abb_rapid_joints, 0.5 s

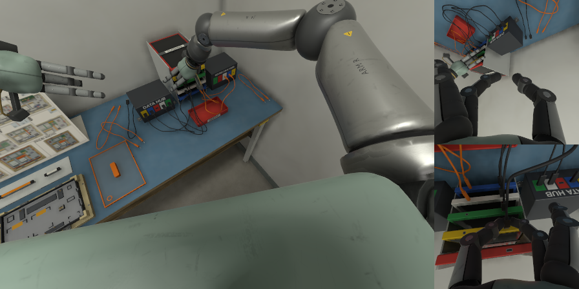R joints 96 13 -109 70 -44 -3 34, 746 22 173, 47 31 -82, -45 89 8, 5, tips 0 -12 143, 23 77 145, 0 11 146, -23 87 141. L joints 134 80 -109 128 -68 2 31, 535 314 371, 62 -25 -75, 36 93 -1, 19, tips 0 19 145, 23 -99 132, 0 -17 146, -23 -102 129. Torso joints 791. Base. Camera 120 -10 659, 47 -9 -88, -19 -98 0
T_ROB_R: MoveAbsJ [96.5,13.0,-109.0,69.9,-44.2,-3.2,34.4], vmax, fine, tool0;
T_ROB_R: g_MoveTo 4.7;
T_ROB_R: Set_thumb [0.0,-11.7,143.4];
T_ROB_R: Set_index [23.0,77.5,145.4];
T_ROB_R: Set_middle [0.0,10.6,146.0];
T_ROB_R: Set_ring [-23.0,87.3,141.2];
T_ROB_L: MoveAbsJ [134.2,80.1,-108.5,128.2,-67.9,1.5,30.9], vmax, fine, tool0;
T_ROB_L: g_MoveTo 18.7;
T_ROB_L: Set_thumb [0.0,19.2,145.3];
T_ROB_L: Set_index [23.0,-99.4,132.0];
T_ROB_L: Set_middle [0.0,-17.2,146.4];
T_ROB_L: Set_ring [-23.0,-102.4,129.0];
Set_torso [790.5];
Set_base [0.0,0.0,0.0];

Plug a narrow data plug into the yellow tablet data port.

T_ROB_R: MoveAbsJ [96.5,12.4,-108.9,68.7,-44.3,-2.7,34.1], vmax, fine, tool0;
T_ROB_R: g_MoveTo 0.0;
T_ROB_R: Set_thumb [0.0,21.7,122.0];
T_ROB_R: Set_index [23.0,77.4,145.5];
T_ROB_R: Set_middle [0.0,-41.3,93.1];
T_ROB_R: Set_ring [-23.0,88.4,140.7];
T_ROB_L: g_MoveTo 18.6;
T_ROB_L: Set_thumb [0.0,19.3,146.0];
T_ROB_L: Set_index [23.0,-103.0,128.5];
T_ROB_L: Set_middle [0.0,-17.9,147.0];
T_ROB_L: Set_ring [-23.0,-102.1,129.2];
